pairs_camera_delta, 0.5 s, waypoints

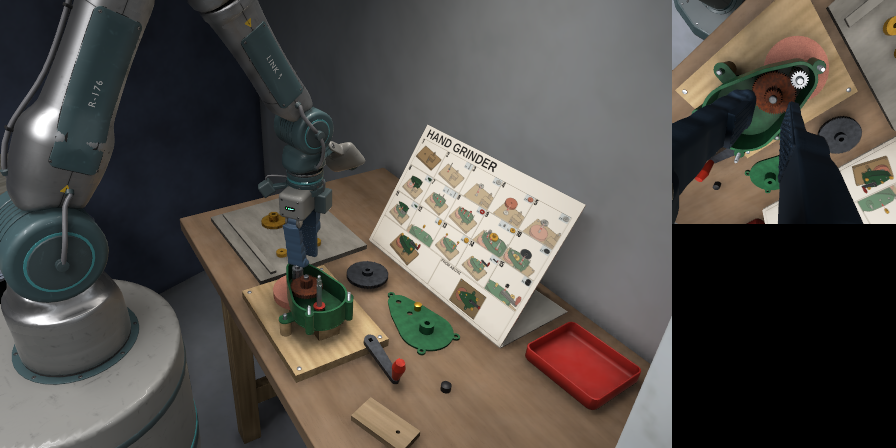R -53 50 1064, 0 84 54, 40 -49 77, 28. Base. Camera 759, 1 -84 -54

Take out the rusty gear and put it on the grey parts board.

position x=-1 y=+54 z=+31 rotation rx=-0.1 ry=-0.2 rz=+0.1 | base forward=+0 left=+0 turn_left=+0.0
